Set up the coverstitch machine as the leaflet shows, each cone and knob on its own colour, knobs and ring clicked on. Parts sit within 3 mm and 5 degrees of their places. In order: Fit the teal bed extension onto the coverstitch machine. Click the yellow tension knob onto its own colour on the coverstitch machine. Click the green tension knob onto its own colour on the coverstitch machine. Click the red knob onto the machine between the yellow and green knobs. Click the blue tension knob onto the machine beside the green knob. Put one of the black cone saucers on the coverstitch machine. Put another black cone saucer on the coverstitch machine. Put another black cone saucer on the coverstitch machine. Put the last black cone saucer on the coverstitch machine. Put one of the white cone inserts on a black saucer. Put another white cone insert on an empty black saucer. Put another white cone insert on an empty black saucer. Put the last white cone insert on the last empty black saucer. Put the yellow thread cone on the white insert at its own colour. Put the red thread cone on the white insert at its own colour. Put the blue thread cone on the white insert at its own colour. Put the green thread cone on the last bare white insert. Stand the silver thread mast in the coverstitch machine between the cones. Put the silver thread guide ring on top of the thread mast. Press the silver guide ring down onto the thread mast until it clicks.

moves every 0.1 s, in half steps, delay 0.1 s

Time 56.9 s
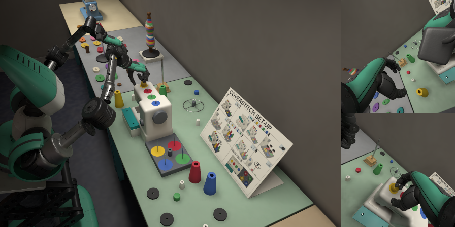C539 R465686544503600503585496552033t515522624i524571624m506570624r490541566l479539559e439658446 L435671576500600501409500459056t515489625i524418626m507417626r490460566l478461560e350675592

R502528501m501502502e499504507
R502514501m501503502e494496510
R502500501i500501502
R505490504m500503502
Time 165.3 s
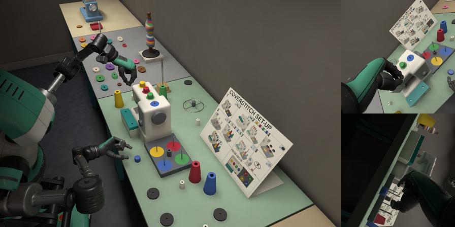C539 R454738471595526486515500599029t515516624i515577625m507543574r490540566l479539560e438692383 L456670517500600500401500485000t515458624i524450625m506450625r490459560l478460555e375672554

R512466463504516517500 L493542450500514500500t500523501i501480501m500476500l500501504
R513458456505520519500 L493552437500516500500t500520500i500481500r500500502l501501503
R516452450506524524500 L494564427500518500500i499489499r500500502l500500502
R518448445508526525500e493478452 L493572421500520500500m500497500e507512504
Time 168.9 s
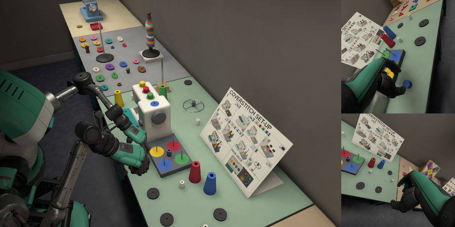C539 R477669389500600500599500516029t515516624i515577625m507543574r490540566l479539560e417677333 L466735468500600500407500536042t515482625i524424625m506425625r490459566l479461560e393691548

L493546505
R498500499 L496540502e499510502
L499530502
L500520500
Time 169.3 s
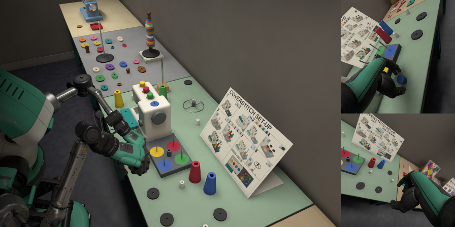C539 R477669389500600500599500516029t515516624i515577625m507543574r490540566l479539560e417678333 L464744469500600500407500536042t515482625i524424625m506425625r490459566l479461560e392694549

hold
hold
hold
L500496500t500496500i500502500m500503500
L500490500t500494500i500504500m500505500
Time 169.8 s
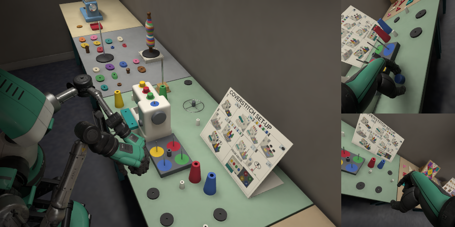C539 R477669389501600500599499516029t515516624i515577625m507543574r490540566l479539560e417678333 L464746469500600500407500536042t515482625i524425625m506425625r490459566l479461560e392695549

L500488500i500504500
Lt500495500i500504500m500505500
Lt500495500i500504500m500505500
Lt500495500i500504500m500505500
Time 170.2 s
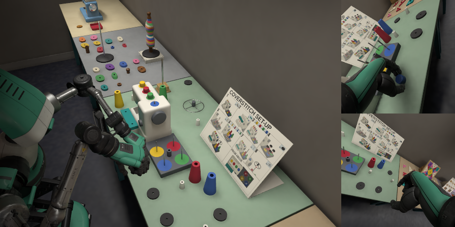C539 R477669389500600500599500516029t515516624i515577625m507543574r490540566l479539560e417678333 L464745469500600500407500536032t515476625i524429625m506430625r490459566l479461560e392694549

Lt500495500i500504500m500505500
Lt500500499i500504500m501500500
Li500504500
Lt500497499i499500500m500502499
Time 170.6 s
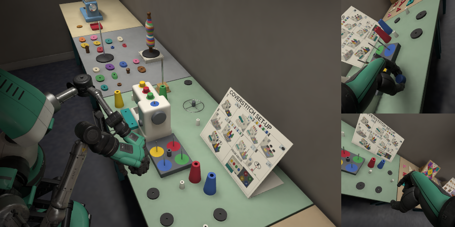C539 R477669389500600500599500516029t515516624i515577625m507543574r490540566l479539560e417678333 L464745469500600500407500536025t515473625i524433625m506434626r490459566l479461560e392694549

Lt501489498i499502499m499505498r500500499l500500499
Lt501484497i499504499m499507498r500500497l501500497
Lt501486497
L500488500i500506499m500507498r500500497
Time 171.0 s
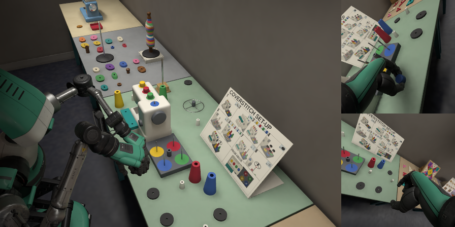C539 R477669389500600500599500516029t515516624i515577625m507543574r490540566l479539560e417678333 L464745469500600500407500536023t515472624i523433625m506434625r490459564l479461559e392694549

L500468500m500508497r499500497l501500497
L502444501i499507498
L503426503500498500500r500500497
L506410502500494500500t500487496r500499497l500500498e502462494
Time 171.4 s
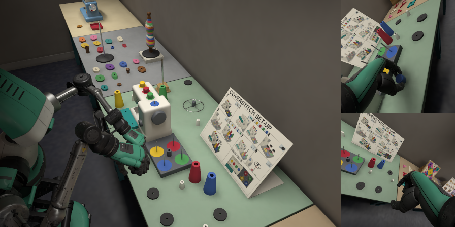C539 R477669389500600500599500516029t515516624i515577625m507543574r490540566l479539560e417678333 L464739470500600500407500536022t515471624i524434626m506434625r490460561l479461555e392692549

L509398505500492500500t500486496l500500498e506456490
L514390509500490500500r500499498l500500498e506452487
L518390513500488500500m500508497r500499498l500499498
L523388516500486500500t501485496
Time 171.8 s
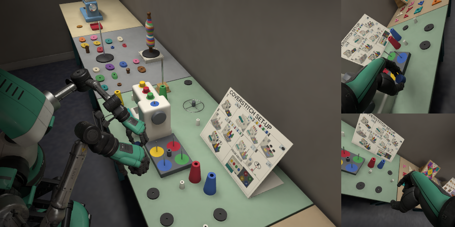C539 R477670389500600500599500516029t515516624i515577625m507543574r490540566l479539560e416678333 L466720471500600500405500531022t515471624i523434625m506434625r490459558l479461553e393685547

L523394519502482501500r499499499
L528394529500480500500i499507498m500509497r499499499l500499499
Re501500498 L533398538500478500500t501484496e507454477
L533410554500476500500l500499499
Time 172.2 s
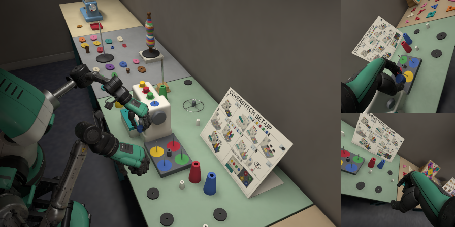C539 R477669389500600500599500516029t515516624i515577625m507543574r490540566l479539560e416677333 L471698475500600500402500519022t515471624i523434625m507434625r490458556l478459551e395676543

L534422571501474498500t502483495m499509497
L534442584500474500500
L536456591500474500500
L533470585500478500500
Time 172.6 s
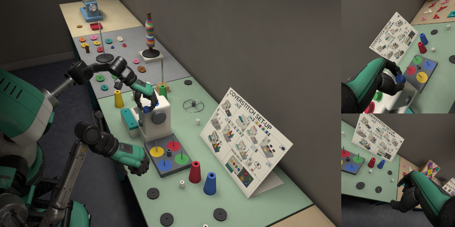C539 R477669389501600500599499516029t515516624i515577625m507543574r490540566l479539560e416677333 L477683486500600500400500504022t515471624i523434625m506434625r490457556l478458551e395670540

L526478574501480498500
L519484561503484500500e493490499
L514488548503488500500
L510492532500492500500
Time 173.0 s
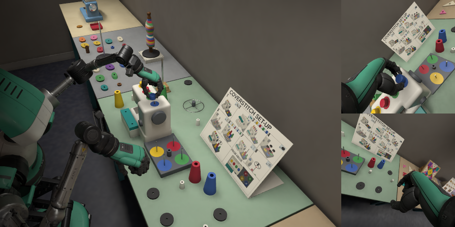C539 R477669389501600500599499516029t515516624i515577625m507543574r490540566l479539560e416677333 L484676504500600500401500488022t515471624i523434625m506434625r490457556l478458551e395668540

L506494515
L500498503501498498500
L498500499
hold
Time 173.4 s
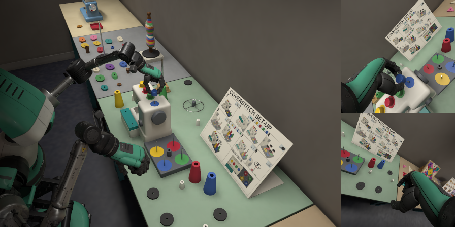C539 R477669389501600500599499516029t515516624i515577625m507543574r490540566l479539560e417678333 L486675508500600500401500484022t515471624i523434625m506434625r490457556l478458551e394667539

hold
hold
L498504499
L500510497
L500514497t500484495i499508498
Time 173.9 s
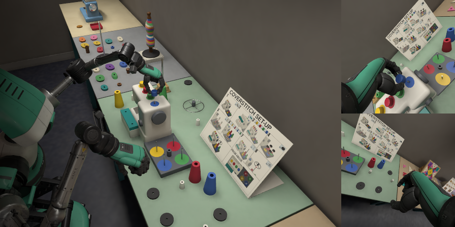C539 R477669389500600500599500516029t515516624i515577625m507543574r490540566l479539560e417678333 L486676508500600500401500484022t515471624i523434625m506434625r490457556l478458551e394668540

L500512497
L497512497
L497514497
L498526499
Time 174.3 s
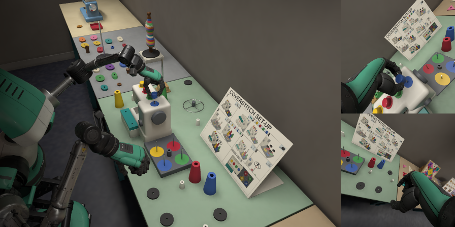C539 R477669389500600500599500516029t515516624i515577625m507543574r490540566l479539560e417678333 L486679507500600500401500484022t514471624i523434625m506434625r490457556l478458551e394669541

L501534498
L500530500
L500520500
L499514502
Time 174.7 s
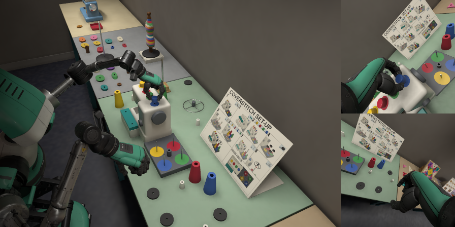C539 R477669389500600500599500516029t515516624i515577625m507543574r490540566l479539560e417678333 L486684507500600500401500484022t514471624i523434625m506434625r490457556l478458551e393672542

L498512499
L498508499
hold
hold
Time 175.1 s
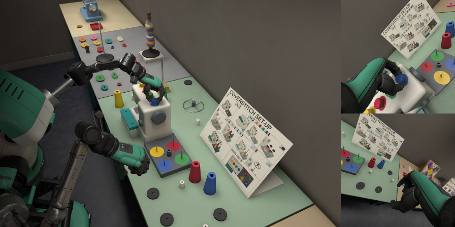C539 R477669389500600500599500516029t515516624i515577625m507543574r490540566l479539560e417678333 L486687507500600500401500484022t514471624i523434625m506434625r490457556l478458551e393673543

hold
L499500502t501492498i500504499m500505498
L500502500t501500500i500501500m500501500
L500500500t500501500i500499500m500499500
L500494500t500501500i500498500m500498500
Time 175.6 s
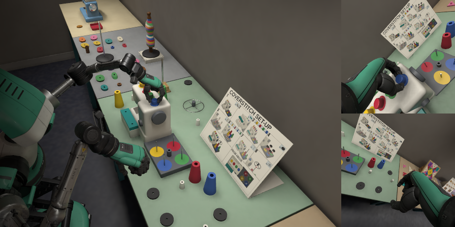C539 R477669389500600500599500516029t515516624i515577625m507543574r490540566l479539560e417678333 L486687507500600500401500484024t515473625i524434625m506434626r490457556l478458551e393673543

L499480502t500501500i500497500m500497500
L496470502t500502500i500497500m500497500
L477474496t500505500i500496500m500496500r500500503l500501503e489486504
L460486492t500504500i500498500r500501504e476490516
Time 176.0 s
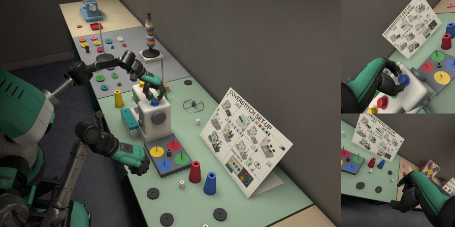C539 R477669389500600500599500516029t515516624i515577625m507543574r490540566l479539560e417678333 L485684508500600500401500484028t515474625i524431625m506431626r490457556l478458551e393672543

L464502496r500502507l501502506e480500517
L484512500l501501503
L497520500r500499504
L500526500i500499500r500500502l500500502
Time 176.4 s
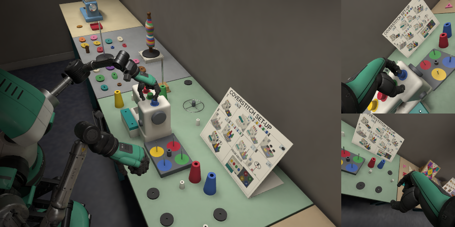C539 R476669389500600500599500516029t515516624i515577625m507543574r490540566l479539560e417678333 L480684507501600500401501484033t514478625i524430625m506429625r490459563l478461556e390672545

L500536500r500500502
L502544501r500501502
L503544500l501500502
L503540500i500499501m501500501
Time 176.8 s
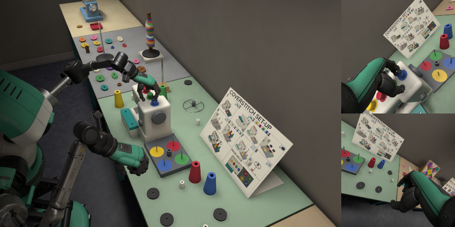C539 R476669389501600500599499516029t515516624i515577625m507543574r490540566l479539560e417678333 L480685506505600500401505484034t514478625i524429624m506428624r490459565l478461558e389673547

L503528500
L503514500m501500502
L503500500i500498502
L504490501
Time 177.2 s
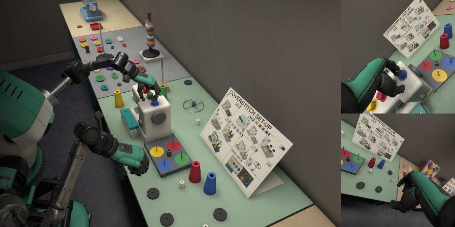C539 R476669389500600500599500516029t515516624i515577625m507543574r490540566l479539560e417678333 L480684506503600500401503484033t514478625i524430625m506429625r490459566l479461559e389673546

L523490504
L539494507
L533510504i500501499m500500499
L514522502e504504498
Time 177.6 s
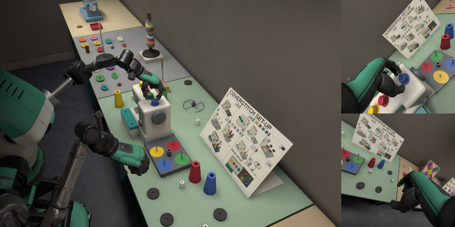C539 R477669389501600500599499516029t515516624i515577625m507543574r490540566l479539560e417678333 L484683507500600500401500484035t514478625i524428626m507429626r490459566l479461559e393672543

L502526501e494504508
L499522502
L498514499
hold
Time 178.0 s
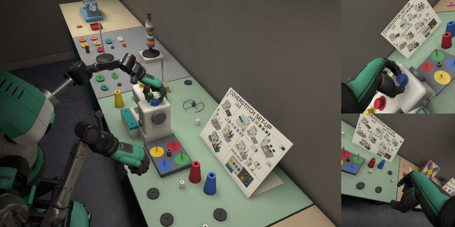C539 R477669389501600500599499516029t515516624i515577625m507543574r490540566l479539560e417678333 L486688508500600500401500484034t514478625i523429625m507429625r490459566l479461559e393672543

hold
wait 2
Lt501494500i500505500m500505500
hold
Li500505500m500505500
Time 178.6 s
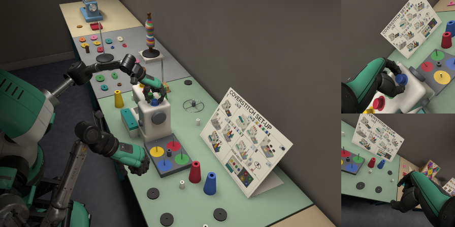C539 R477669389500600500599500516029t515516624i515577625m507543574r490540566l479539560e417678333 L486688507500600500401500484034t514478625i523429625m507429625r490459566l479461559e393673544

Lt500499500i500505500m500505500
Lt500498500i500501500m500501500
Lt500495499i500502499m499501499r500500499l500500499
Lr500500498l500500498
Lt500494498i500503499m500502499r500500497
Lt501495499m500503500r500500497l500500498
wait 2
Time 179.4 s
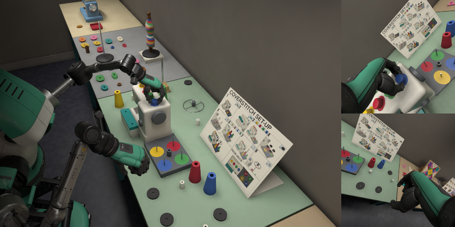C539 R477669389500600500599500516029t515516624i515577625m507543574r490540566l479539560e417678333 L486688507500600500401500484024t515473624i524433625m506434625r490460563l478461557e393673544

L500498500
L500494500
L500492500
L500492500
L499492502
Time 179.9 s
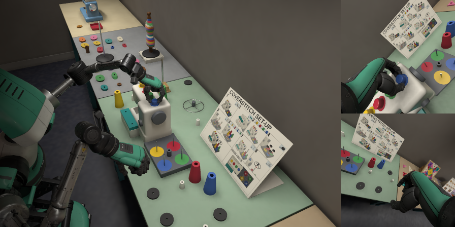C539 R477669389500600500599500516029t515516624i515577625m507543574r490540566l479539560e417678333 L486688507500600500401500484024t515473625i524434625m506434626r490460562l478461556e393673543

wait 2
L500500500
hold
Rt500499501i500502501
Rt500493502i500509502
Rt500483501i500518501 Lt499495499i499502500l501499499
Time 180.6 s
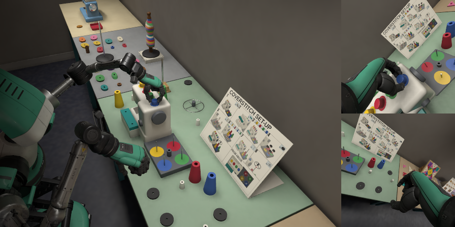C539 R477669389500600500599500516029t515516624i515577625m507543574r490540566l479539560e417678333 L486687507500600500401500484023t516473625i524435625m506435626r490460562l478461556e393672543

Rt500477499i500523498
Rt500479497i500519497
Ri501511497
hold
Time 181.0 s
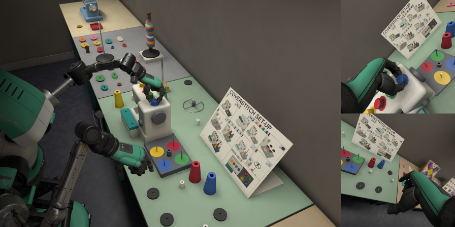C539 R477669389500600500599500516063t515494625i515601625m507543574r490540566l479539560e417678333 L486687507500600500401500484022t515472625i524435625m506435626r490459562l479460556e393672543

hold
Rt500499500
hold
Rt500511502i499488502 Lt500498500i500501500
Rt500516501i499482499 Lt500499500i500501500m500501500
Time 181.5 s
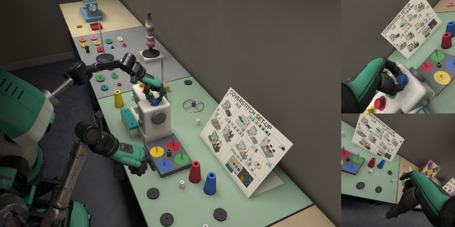C539 R477669389500600500599500516071t515488623i515605623m507543574r490540566l479539560e417678333 L486687507500600500401500484023t515472625i524435626m506435626r490459562l479460555e393672543

Rt500515499i500483496 L500498500t500501500i500499500m500499500
Rt500510494i500494498 Lt500502500i500498500m500498500
Rt500504496i500498497 Lt500502500i500497500m500497500
Rt500503500i500498500 Lt500503500i500497500m500496500
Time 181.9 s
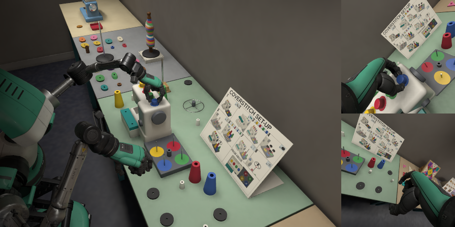C539 R477669389500600500599500516045t515505623i515587621m507543574r490540566l479539560e417678333 L486687507500600500401500484025t515474625i524434626m506434626r490459562l479460555e393672543

Rt500498503i500499498 Lt500506500i500494500m500493500r500500501l500500501
Rt501500498 Lt500505500r500500502l500500502
Rt502500497
Rt499501496i500500499 Lr500500502l500500502
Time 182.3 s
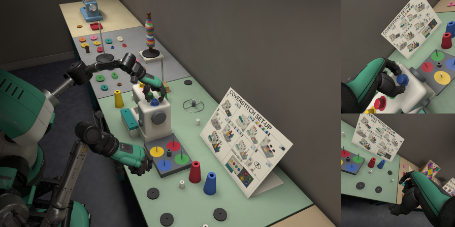C539 R477669389500600500599500516043t516506621i515586620m507543574r490540566l479539560e417678333 L486687507500600500401500484037t515480625i524427626m506427626r490460563l478460557e393672543

Rt499501498 Lr500500502
hold
R500506506 L497490500l500501501
R503524513 L494468500r500500501
R505542522 L481452507
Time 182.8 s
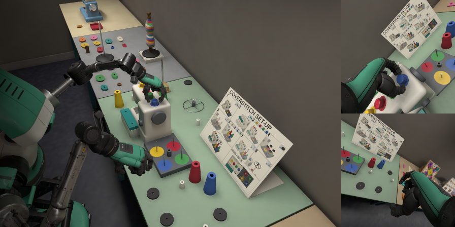C539 R477670389500600500599500516042t515508618i515586619m507543574r490540566l479539560e417678333 L486687507500600500401500484039t515480625i524427626m506426626r490460565l478460558e393672543

R507558529 L456452515l501500501
R507568535 L430460525
R509578542e503524497 L412462530
R511586546e503524497 L408468532
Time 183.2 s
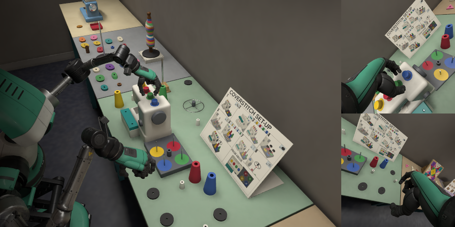C539 R478681395500600500599500515042t515508618i515586619m507543574r490540566l479539560e417682332 L478678510501600500401501484039t515480625i524427626m506426626r490460566l479461560e389670546

R511590549 L416470529499502502500e443500533
R511594549 L434480523
R511592549 L449482517
R511594549 L464488512
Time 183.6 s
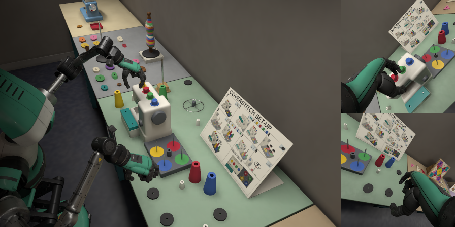C539 R480699404500600500599500515042t515508618i515586619m507543574r490540566l479539560e419688333 L461672516501600500401501484039t515480625i524427626m506426626r490460566l479461560e378671553

R513592547 L481492507
R513592547
R511586543e514526520 L500500500
R508578540e513522519
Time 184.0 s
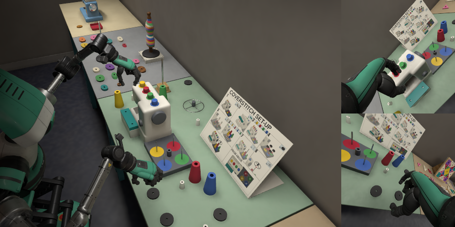C539 R482715413500600500599500515042t515508618i515586619m507543574r490540566l479539560e422695336 L457670517500600500401500485039t515480625i524427626m506426626r490460566l479461560e375671554

R507564535
R507554529
R508542522
R503530515
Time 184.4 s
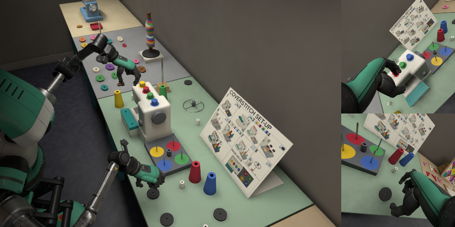C539 R484732421500600500599500515042t515508618i515586619m507543574r490540566l479539560e425699340 L457671517500600500401500485039t515480625i524427626m506426626r490460566l479461560e375671554

hold
R499502502 L498498499
R500498500500498500500
hold
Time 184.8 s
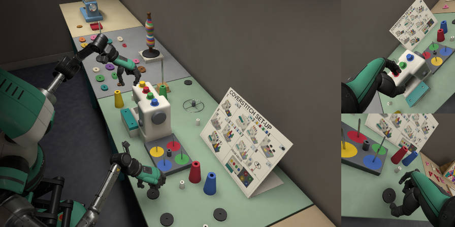C539 R485736423500600500599500515042t515508618i515586619m507543574r490540566l479539560e426701342 L457670517500600500401500485039t515480625i524427626m506426626r490460566l479461560e375671554

hold
R498520499
R500542497
R500556497
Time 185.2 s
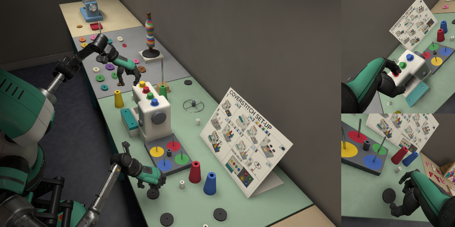C539 R485736423500600500599500516042t515508618i515586619m507543574r490540566l479539560e426701342 L457670517500600500401500485039t515480625i524427626m506426626r490460566l479461560e375671554

R500552497
R498542499
R500530500e497504497
R500514500
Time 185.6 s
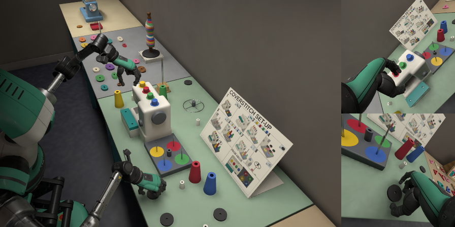C539 R485747423500600500599500516042t515508618i515586619m507543574r490540566l479539560e424706341 L457670517500600500401500485039t515480625i524427626m506426626r490460566l479461560e375671554

hold
hold
hold
Rt500499501
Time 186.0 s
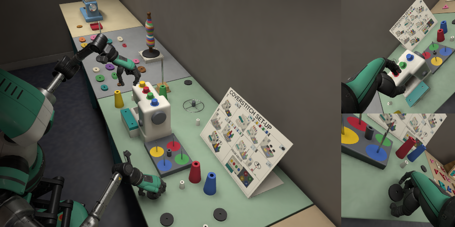C539 R485749423500600500599500516042t515508618i515586619m507543574r490540566l479539560e424705341 L456670517500600500401500485039t515480625i524427626m506426626r490460566l479461560e375671554

R500506500t500504494i500495493
R500510500t500505493
R500514500t500505492i500496492
R500510500t501505494i501496494
R500508500t501504495i501496495
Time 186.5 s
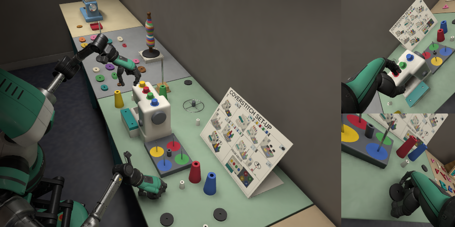C539 R485750423500600500599500516034t515512611i515581612m507543574r490540566l479539560e424706341 L457671517500600500401500485039t515480625i524427626m506426626r490460566l479461560e375671554

R500508500t501504497i501495498
R500506500t500501500i500499500
Rt500505500i501495500m500500498r500500498l500501498
Rt500509499i501490498m500500497r500500497l501500497
